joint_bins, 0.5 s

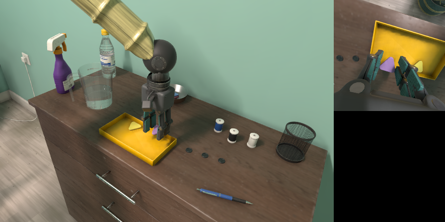R joints 111 -5 -40 83 -126 50 127, 806 -489 58, -1 0 -100, 3 100 0, 42. Torso joints 734. Camera 351 -827 520, 68 46 -57, 59 -81 5

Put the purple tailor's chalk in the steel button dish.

122 122 125 98 125 139 151 87 127
